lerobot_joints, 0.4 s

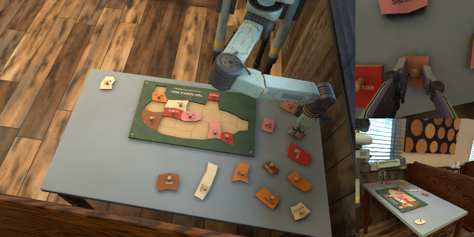R joints 26 101 -100 127 -87 76 26, 533 228 33, 0 0 -100, -96 28 0, 23. Torso joints 606. Base. Camera 1175 -182 1069, -51 -8 -86, -16 99 0
{"j1.pos": 25.6, "j2.pos": 101.0, "j3.pos": -99.9, "j4.pos": 127.0, "j5.pos": -86.7, "j6.pos": 75.6, "j7.pos": 26.5, "grip.pos": 19, "t1.pos": 605.8, "forward.pos": 0.0, "left.pos": 0.0, "turn_left.pos": 0.0}

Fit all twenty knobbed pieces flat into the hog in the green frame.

{"j1.pos": 25.6, "j2.pos": 101.0, "j3.pos": -99.9, "j4.pos": 127.0, "j5.pos": -86.7, "j6.pos": 75.6, "j7.pos": 26.5, "grip.pos": 7, "t1.pos": 605.8, "forward.pos": 0.0, "left.pos": -0.1, "turn_left.pos": 0.0}
